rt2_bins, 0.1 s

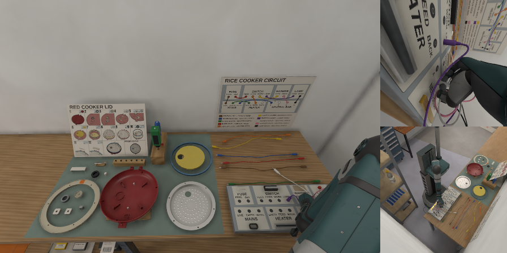R 409 -321 37, 8 -76 -64, 100 10 0, 0, tips 16 36 107, 18 56 110, 6 45 63. Base. Camera 24 182 805, 74 8 -66, 10 -99 0

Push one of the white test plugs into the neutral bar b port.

0 128 128 128 128 128 128 243 128 126 128 128 130 128 128 128 128 128 128 128
